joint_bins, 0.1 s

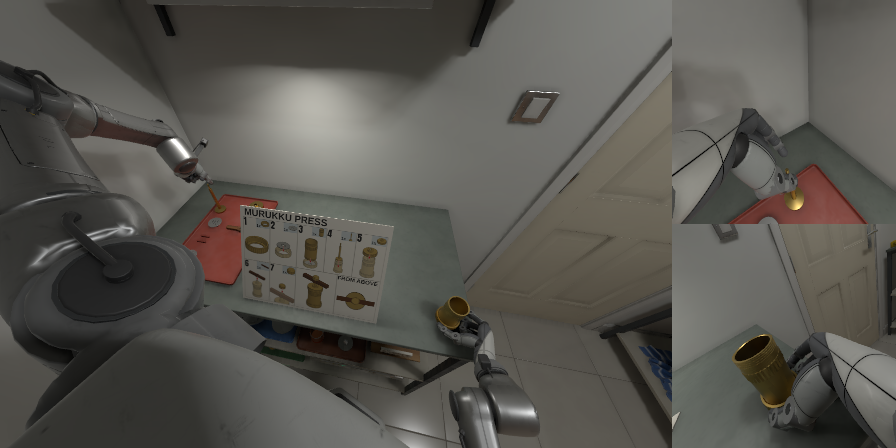R joints -13 16 -29 114 -1 -30 79, 504 -107 16, 35 77 -53, 91 -42 -1, 37, tips 13 15 134, 18 87 135, 7 48 68, -11 46 60. L joints 75 100 -121 69 -108 28 -62, 459 853 166, 42 5 -91, 13 -99 1, 17, tips 15 -27 135, 16 -73 136, 7 -47 80, -11 -44 72. Torso joints 845. Base. Head 32 47. Camera 120 46 684, 58 36 -73, 53 -85 0

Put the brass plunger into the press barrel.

128 128 128 128 128 128 128 54 128 128 128 128 128 128 128 128 128 128 128 128 128 128 128 128 128 128 128 40 128 128 128 128 128 128 128 128 128 128 128 128 128 128 128 128 128 128
